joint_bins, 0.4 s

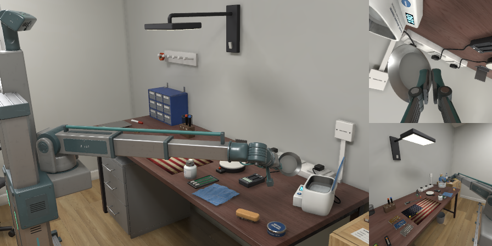R joints 52 91 220 225 56 -74 -102, 787 -654 177, 80 27 -54, -50 80 -35, 5. Torso joints 546. Base. Camera -274 -1588 786, 52 81 -28, 84 -55 -3

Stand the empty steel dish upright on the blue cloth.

120 133 95 95 80 137 112 0 128 128 128 128
